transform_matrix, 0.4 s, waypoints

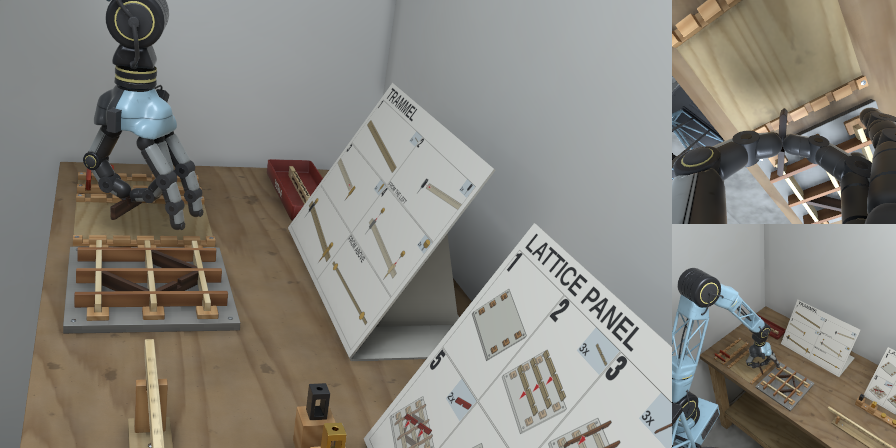R 532 -164 65, -1 1 -100, 66 -75 -1, 0, tips 0 -14 158, 30 95 176, 0 9 161, -30 95 176. Camera 115 -1386 569, 51 78 -38, 86 -50 11
matrix: 0.747 0.665 -0.007 0.532 0.665 -0.747 0.012 -0.164 0.003 -0.014 -1.000 0.065; gripper: 0.000; thumb: 0.000 -0.014 0.158; index: 0.030 0.095 0.176; middle: 0.000 0.009 0.161; ring: -0.030 0.095 0.176

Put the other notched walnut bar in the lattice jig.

matrix: 0.859 0.513 -0.003 0.502 0.513 -0.859 -0.006 -0.254 -0.006 0.003 -1.000 0.063; thumb: 0.000 -0.006 0.153; middle: 0.000 -0.005 0.152
